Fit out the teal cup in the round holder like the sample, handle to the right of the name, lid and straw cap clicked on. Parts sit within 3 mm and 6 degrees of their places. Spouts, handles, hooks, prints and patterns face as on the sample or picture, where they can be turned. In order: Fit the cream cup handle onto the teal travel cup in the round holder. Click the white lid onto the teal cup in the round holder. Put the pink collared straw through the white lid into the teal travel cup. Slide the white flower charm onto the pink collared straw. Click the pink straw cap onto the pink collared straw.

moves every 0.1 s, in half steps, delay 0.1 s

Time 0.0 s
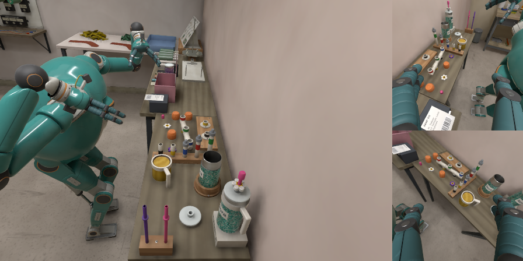C535 R436603413562566543572475435126t500425646i512574647m488574647e370625354 L443601536531556423407500463126t500575645i512426647m488426647e408631617

hold
B500499500
B500497500
B500493500
B500490500
B500487500
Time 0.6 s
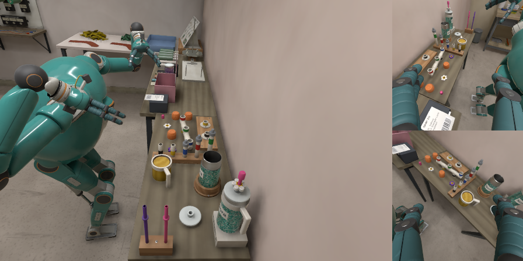C535 R436603412562566543572475435126t500425646i512574647m488574647e370625353 L443601535531556423407500463126t500575645i512426647m488426647e408631616

B500484500
B500481500
B500478500
B500475500
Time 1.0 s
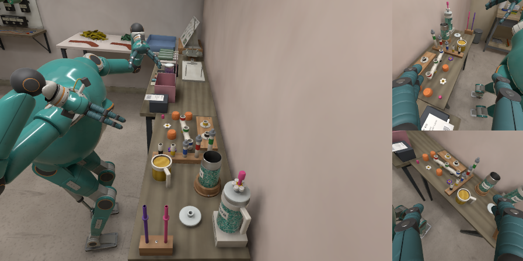C535 R438603405562566543572475435126t500425646i512574647m488574647e372625346 L445601529531556423407500463126t500575645i512426647m488426647e410631609

B500472500
B500470500
B500469500
B500467500
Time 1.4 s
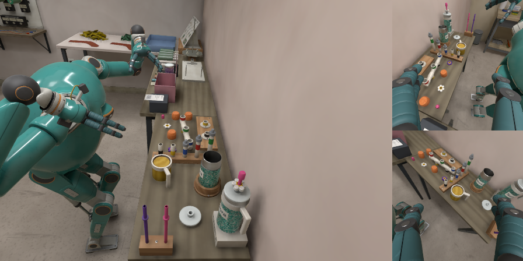C535 R441603394562566543572475435126t500425646i512574647m488574647e375625335 L448601517531556423407500463126t500575645i512426647m488426647e413631597

B500465500
B500464500
B500463500
B500462500
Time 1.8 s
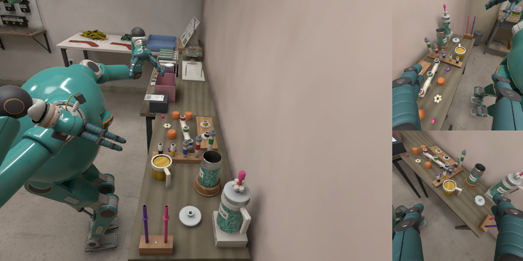C535 R445603379562566543572475435126t500425646i512574647m488574647e379625320 L452601502531556423407500463126t500575645i512426647m488426647e417631583

B500462500
B500461500
B500461500
B500462500
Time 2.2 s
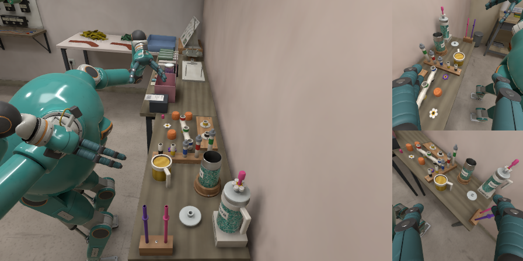C535 R449603362562566543572475435126t500425646i512574647m488574647e383625303 L456601485531556423407500463126t500575645i512426647m488426647e421631566

B500463500
B500464500
B500465500
B500467500
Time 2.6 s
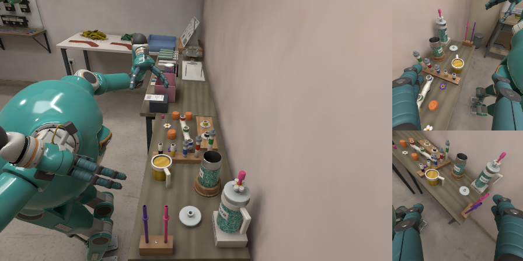C535 R453603346562566543572475435126t500425646i512574647m488574647e388625287 L461601469531556423407500463126t500575645i512426647m488426647e425631550

B500468500
B500470500
B500472500
B500475500
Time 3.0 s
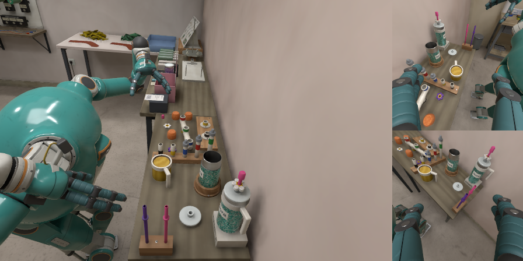C535 R457603332562566543572475435126t500425646i512574647m488574647e391625274 L464601455531556423407500463126t500575645i512426647m488426647e429631536

B500478500
B500480500
B500483500
B500486500
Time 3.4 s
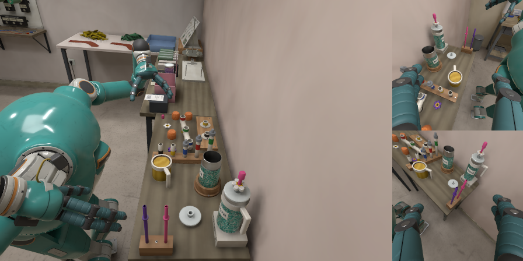C535 R460603322562566543572475435126t500425646i512574647m488574647e394625264 L467601446531556423407500463126t500575645i512426647m488426647e432631526

B500489500
B500493500
B500496500
hold
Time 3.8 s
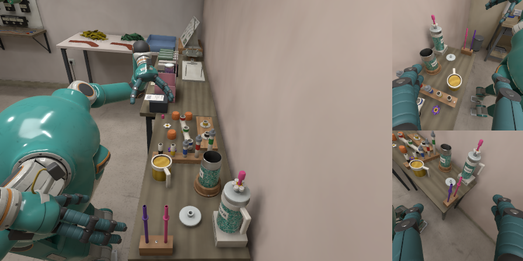C535 R461603317562566543572475435126t500425646i512574647m488574647e395625259 L468601440531556423407500463126t500575645i512426647m488426647e433631521

hold
L502514492502498502500t500497500i500503500m500503500
L504530484506496504500t500489500i500511500m500511500
L508538472514492508500t500488500i500512500m500512500
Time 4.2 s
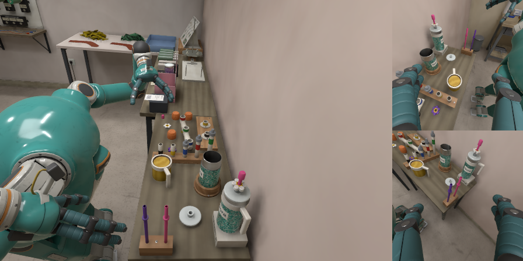C535 R461603317562566543572475435126t500425646i512574647m488574647e395625258 L468602440531557424407500462126t500574646i512427647m488427647e433631521

L512542462520488512500t500490500i500510500m500510500
L512544456524484514500t500499501i500501501m500501501
L512546456524482516500t500488502i500509502m500509502
L510550464524484516500t500500499i500502499m500502499
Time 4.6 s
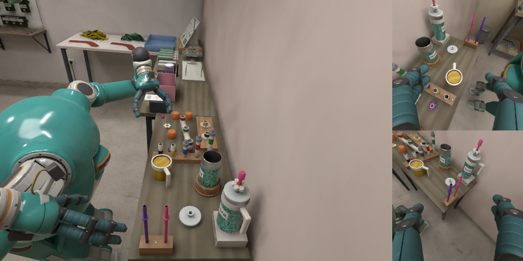C535 R461603317562566543572475435126t500425646i512574647m488574647e395625258 L471611432532569435411498454107t500563646i512439647m488439647e438625519

L508556470526484516500t500500499i500501499m500501499
L506558476526484516500t500498500i500501500m500501500
L504560482524484514500t500481501i500513501m500513501
L504560488524484514500t500497500i500503500m500503500
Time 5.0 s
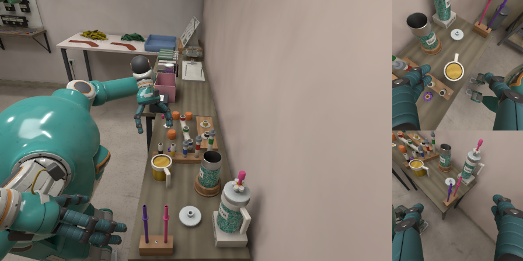C535 R461603317562566543572475435126t500425646i512574647m488574647e395625258 L473624426529584454418497443101t500560646i512442647m488442647e447618513

L502558492524484514500t500506499i500496499m500496499
L502550494520486512500t500511498
L502542496516490510500e516492482
L500532498510494506500e506488494
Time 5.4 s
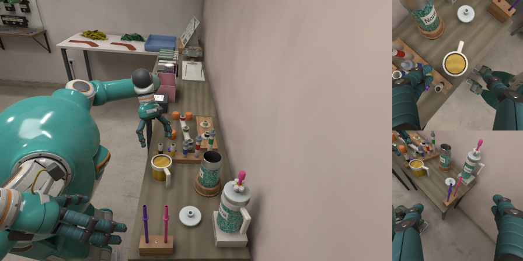C535 R461603317562566543572475435126t500425646i512574647m488574647e395625258 L473637424524593472426499433098t500558646i512443647m488443647e454617507

L500526500506496504500e500490502
L500520500
L500512500
L500506500
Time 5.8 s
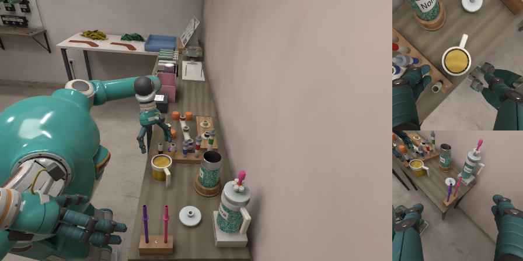C535 R461603317562566543572475435126t500425646i512574647m488574647e395625258 L474643424522595478428500431101t500560645i512441647m488441647e455615506

L500502500
hold
hold
L506516496500502500500
L512534494500504500500
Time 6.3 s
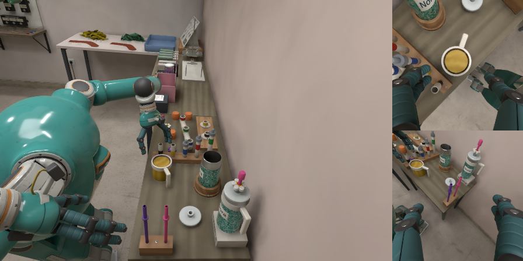C535 R461603317562566543572475435126t500425646i512574647m488574647e395625258 L473643424521595478428500431101t500560645i512441647m488441647e454616506

L514544490500506500500
L514544488500506500500
L512538488
L510530490
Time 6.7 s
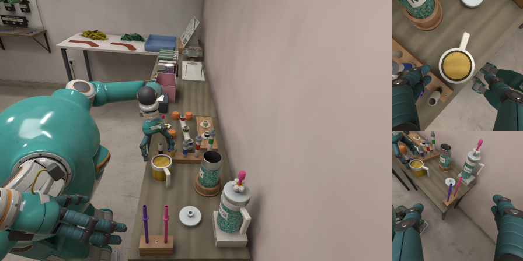C535 R461603317562566543572475435126t500425646i512574647m488574647e395625258 L476652422520595477425500434101t500560645i512441647m488441647e454622505

L510526490
L508526490
L506520492
L504512496
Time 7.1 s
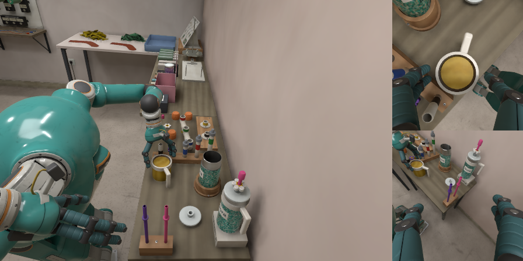C535 R461603317562566543572475435126t500425646i512574647m488574647e395625258 L478658420520595477425500434101t500560645i512441647m488441647e455626503

L502506498
hold
hold
Lt500494500i500504500m500504500
L498500498
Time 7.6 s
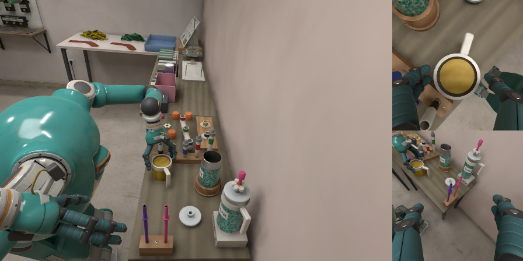C535 R461603317562566543572475435126t500425646i512574647m488574647e395625258 L479660419520595477425500434101t500560645i512441647m488441647e455627503

Li500504500m500504500
Li500505500m500505500
Lt500499500
Lt500499500i500505500m500505500
Lt500497500i500505500m500505500
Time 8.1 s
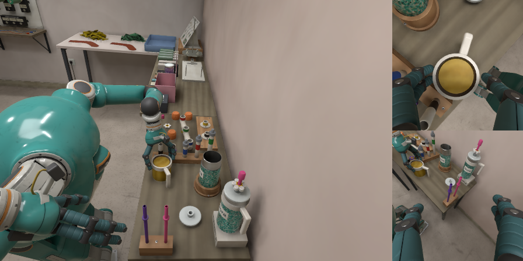C535 R461603317562566543572475435126t500425646i512574647m488574647e395625258 L479660419520595477425500434089t500554645i512448647m488448647e455627503

Lt500497500i500505500m500505500
Lt500496500i500505500m500505500
Lt500497500i500505500m500500499
Lt500497500i500499500m500499500
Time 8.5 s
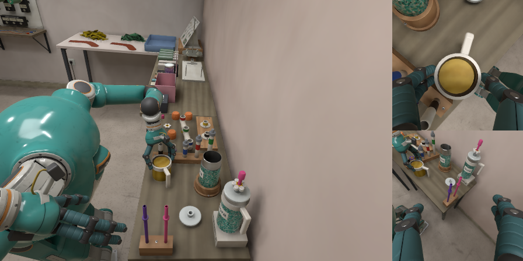C535 R461603317562566543572475435126t500425646i512574647m488574647e395625258 L479660419520595477425500434081t500550645i512453647m488452646e455627503

Lt500495500i500504500m500505500
Lt500482499i500515499m500516499
Lt500470496i500526497m500525498
L500498500t500467494i500528496m500527497
L500482500t500465493i500529495m500529496
L500462498
L506438496500504500500t500465493
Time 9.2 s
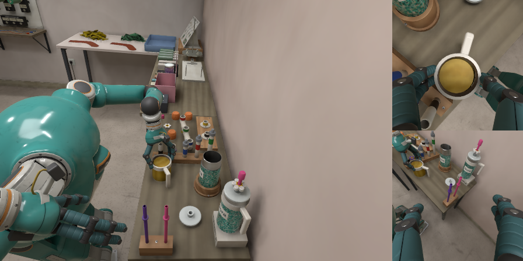C535 R461603317562566543572475435126t500425646i512574647m488574647e395625258 L479659419520595477425500434076t500548645i512455647m488454646e456626503

L518418496500510500500
L534412492500516500500
L550412489500520500500
L568422485500520500500
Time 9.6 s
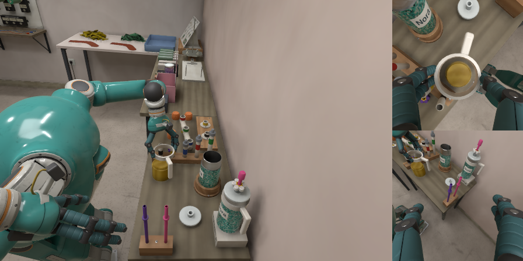C535 R461603317562566543572475435126t500425646i512574647m488574647e395625258 L483642418518595475421500439076t500548645i512455646m488454646e459616500

L580436481500522500500
L590456479500522500500
L598472479500522498500
L600488479498520498500
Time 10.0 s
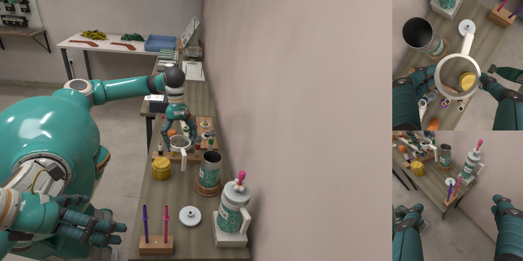C535 R461603317562566543572475435126t500425646i512574647m488574647e395625258 L500628414513595473412499453076t500548645i512455646m488454646e465607490

L598500479500520498500
L586510481500516498500
L570512485500512498500
L550512491500508498500
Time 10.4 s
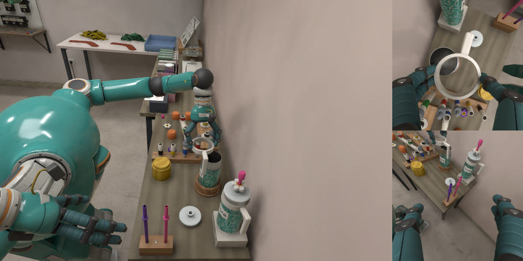C535 R461603317562566543572475435126t500425646i512574647m488574647e395625258 L520627409508595471405498468076t500548645i512455646m488454646e471603477

L534508494
L524508496500502498500
L516506496
L510502498500500498500
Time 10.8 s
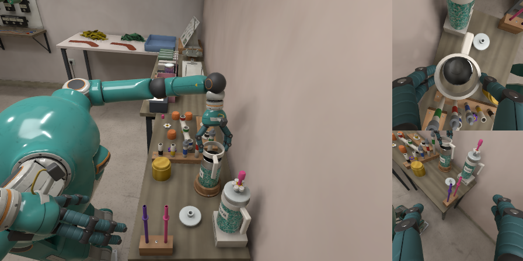C535 R461603317562566543572475435126t500425646i512574647m488574647e395625258 L529630408507595470404498472076t500548645i512455646m488454646e472602470

L504500500
hold
hold
hold
L494506496
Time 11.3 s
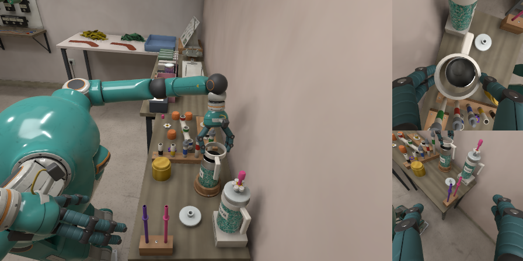C535 R461603317562566543572475435126t500425646i512574647m488574647e395625258 L530630407508595470404499472076t500548645i512455646m488454646e472602469

L490514494
L494518496
L498518496
L498518498
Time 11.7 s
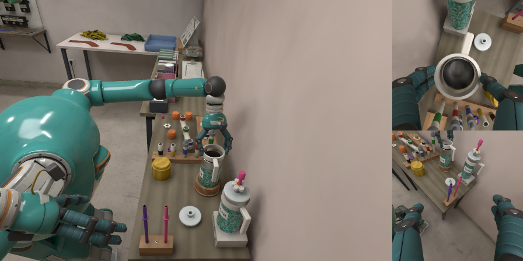C535 R461603317562566543572475435126t500425646i512574647m488574647e395625258 L529632407508595471404499472076t500548645i512455646m488454646e472604470

L498520500
L500520500
L500524500
L500526500
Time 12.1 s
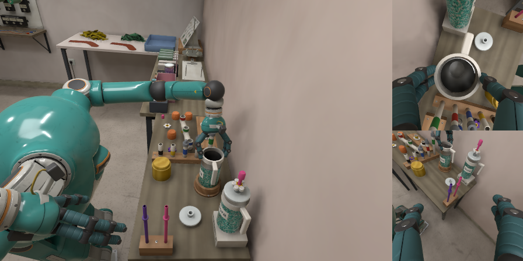C535 R461603317562566543572475435126t500425646i512574647m488574647e395625258 L528636406508595470404499472076t500548645i512455646m488454646e472606471

L500528500
hold
hold
L500510500
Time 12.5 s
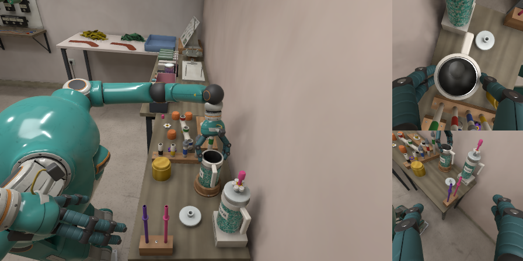C535 R461603317562566543572475435126t500425646i512574647m488574647e395625258 L528639406508595470404499472076t500547645i512455646m488454646e472608472

hold
L500512500
L502522500
L502534500502500502500
L500540500
L500538500
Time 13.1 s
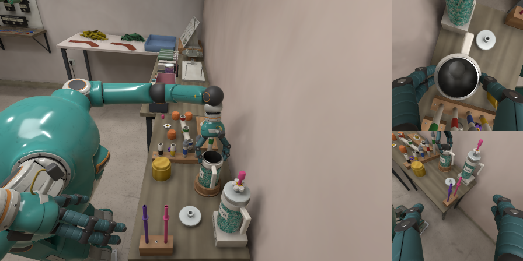C535 R461603317562566543572475435126t500425646i512574647m488574647e395625258 L528641406508595470404499472076t500547645i512455646m488454646e472609472

L500528500502500502500
hold
hold
L502516502
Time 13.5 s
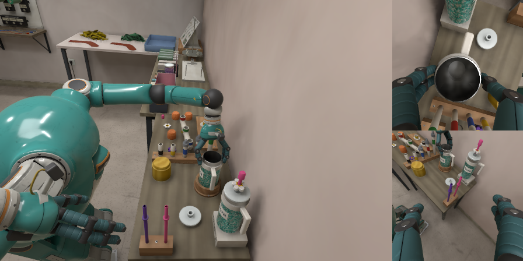C535 R461603317562566543572475435126t500425646i512574647m488574647e395625258 L528643406508595470404499472076t500547645i512454646m488454646e472610472

L500508502500500502500t500473497i500522498m500522498
L500500500t500491500i500507500m500507500
L500494500500500500500t500501500i500499500m500499500
L500494500t500502500i500498500m500498500
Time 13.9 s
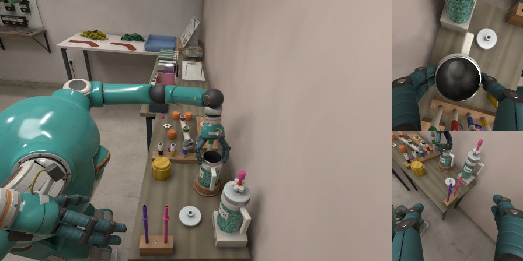C535 R461603317562566543572475435126t500425646i512574647m488574647e395625258 L528643406507595470404498472077t500548645i512454646m488454646e472610472

L500494500t500503500i500497500m500497500
Lt500503500i500496500m500496500
Lt500507500i500493500m500492500
Lt500505500m500494500
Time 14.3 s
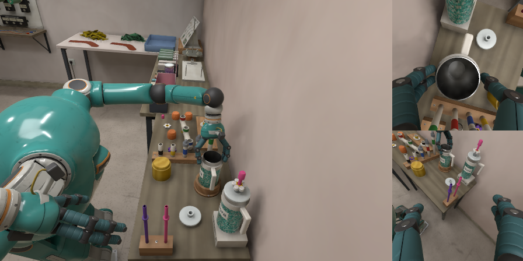C535 R461603317562566543572475435126t500425646i512574647m488574647e395625258 L528642406507595470404499472084t500552645i512451647m488450646e472609472

Lm500497500
hold
hold
L498484506
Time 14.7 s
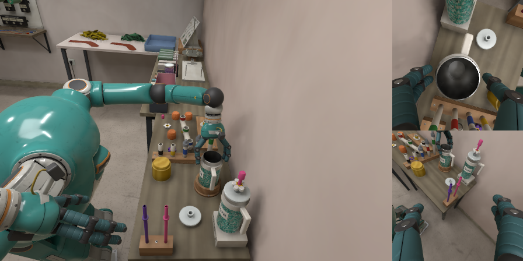C535 R461603317562566543572475435126t500425646i512574647m488574647e395625258 L528642406507595470404499472094t500556645i512445647m488445646e472609472

L496464512t500501500i500499500m500499500
L492446510500496500500
L486442500500492500500
L474446472502484500500
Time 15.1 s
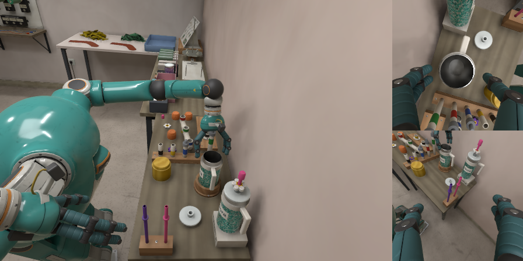C535 R461603317562566543572475435126t500425646i512574647m488574647e395625258 L527633408508595471405499470095t500557645i512445647m488445646e472606473

L465456440502474502500
L459474416502468502500
L457494404502466502500
L457512400502464502500
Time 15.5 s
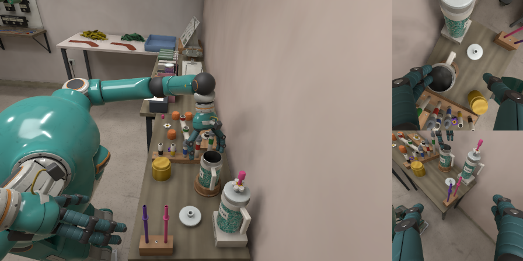C535 R461603317562566543572475435126t500425646i512574647m488574647e395625258 L520625394513596474413499451096t500557645i512445647m488444646e473599467

L461528404504464502500e505506426
L465548414504464502500
L473566430502466500500
L482580456500476500500
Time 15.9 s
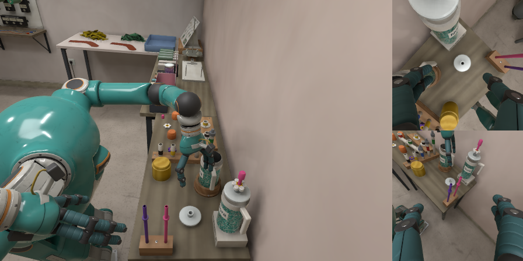C535 R461603317562566543572475435126t500425646i512574647m488574647e395625258 L512633374518597482429500429096t500557645i512445647m488444646e474600452

L492590480500488500500
L498592496
L500588500
L500576500
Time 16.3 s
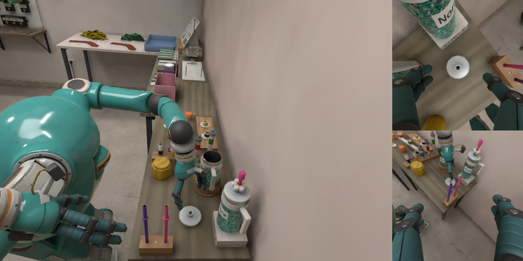C535 R461603317562566543572475435126t500425646i512574647m488574647e395625258 L510653370520597484436500423096t500557645i512445647m488444646e474609448

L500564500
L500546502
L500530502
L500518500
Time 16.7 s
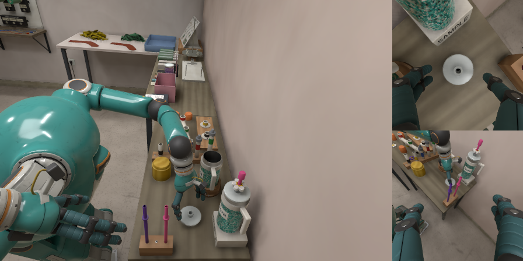C535 R461603317562566543572475435126t500425646i512574647m488574647e395625258 L510665370520597483435500424096t500557645i512445647m488444646e474617449

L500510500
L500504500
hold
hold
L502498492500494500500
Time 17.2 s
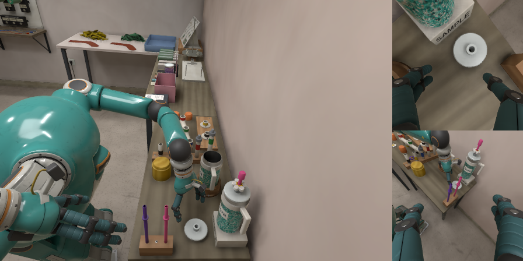C535 R461603317562566543572475435126t500425646i512574647m488574647e395625258 L510667370520597483435500424096t500557645i512445647m488444646e474619450

L504496482500486500500
L506496476500480500500
L506496472500476500500
L504500474500478500500
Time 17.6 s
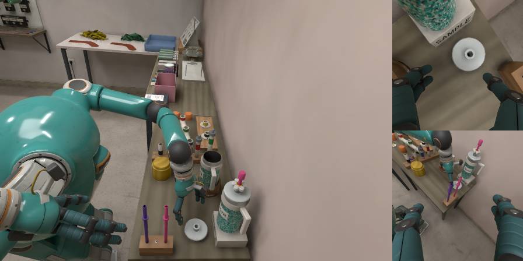C535 R461603317562566543572475435126t500425646i512574647m488574647e395625258 L511666366521597485443500418096t500557645i512445647m488444646e473618445

L504502480500482500500
L504502486500486500500
L502502490500490500500
L502502492500494500500
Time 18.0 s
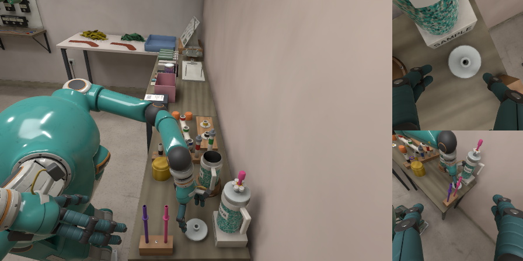C535 R461603317562566543572475435126t500425646i512574647m488574647e395625258 L512667362523597489455500411096t500557645i512445647m488444646e472617438

L502502494
L500502496
hold
hold
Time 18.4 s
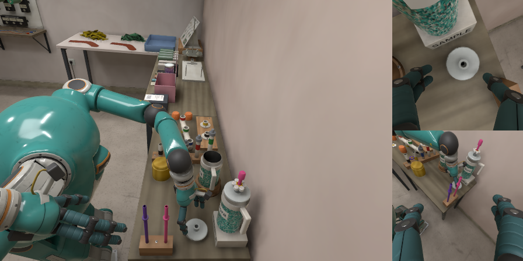C535 R461603317562566543572475435126t500425646i512574647m488574647e395625258 L512667360523597489458500409096t500557645i512445647m488444646e472617437

L504506490
L510514478
L512522474
L512526476
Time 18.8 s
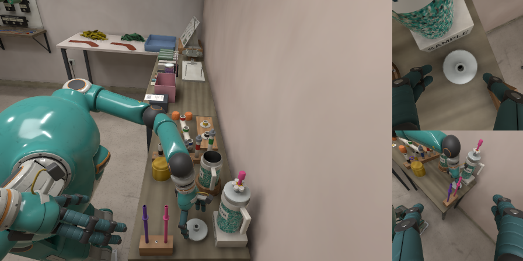C535 R461603317562566543572475435126t500425646i512574647m488574647e395625258 L514669357523597489458500409096t500557645i512445647m488444646e471617434

L510526486
L506522494
L504516498
L502510500
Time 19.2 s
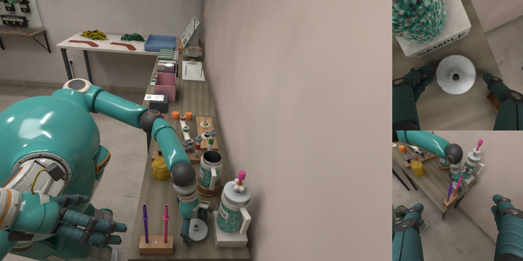C535 R461603317562566543572475435126t500425646i512574647m488574647e395625258 L515674355523597489458500409096t500557645i512445647m488444646e470619429

L502506500
hold
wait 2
Lt500494500i500505500m500505500
L500502502
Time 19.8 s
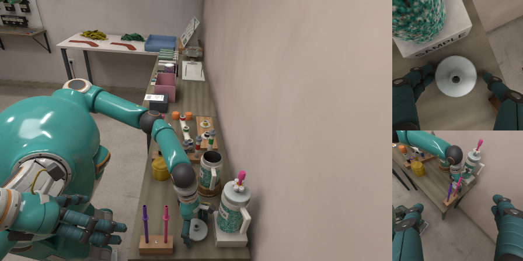C535 R461603317562566543572475435126t500425646i512574647m488574647e395625258 L516675355523597489458500409096t500557645i512445647m488444646e469620428

Li500505500m500506500
Li500505500m500506500
Lt500499500i500505500m500506500
Lt500498500i500505500m500506500
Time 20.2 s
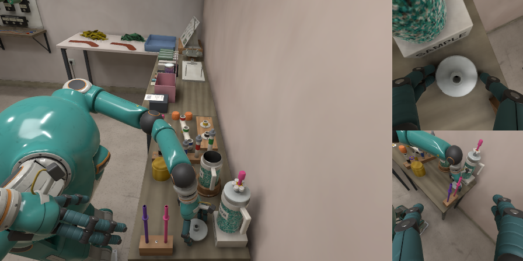C535 R461603317562566543572475435126t500425646i512574647m488574647e395625258 L516675355523597489458500409085t500552645i512450647m488448646e470620429

L498500500498500500500t500497500i500505500m500506500
Lt500496500i500505500m500506501
Li500505500m500506501
Lt500497500i500505500m500506500
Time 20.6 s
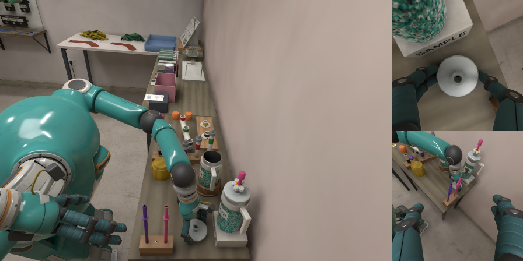C535 R461603317562566543572475435126t500425646i512574647m488574647e395625258 L516675355523597489458500409077t500549645i512456647m488453646e470620429

Lt500501500i500501500m500505500
Lm500505500
Li500499500m500505500
hold
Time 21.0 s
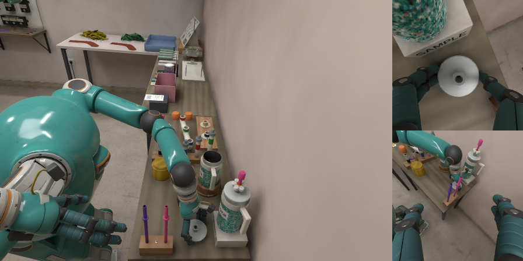C535 R461603317562566543572475435126t500425646i512574647m488574647e395625258 L516675355523597489458500409075t500550645i512457647m488457646e470620429

Lt500498500i500501500m500501500
Lt500485500i500510500m500509500
Lt500472497i500520498m500519498
Lt500464492i500527495m500528495
hold
Lt500465492i500528494m500530494
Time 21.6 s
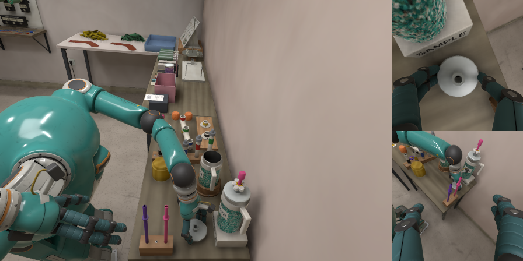C535 R461603317562566543572475435126t500425646i512574647m488574647e395625258 L515675355523597489458500409070t500545645i512459647m488458646e470620429

hold
L502500500
L502486500
L500466500
L500438500500498500500
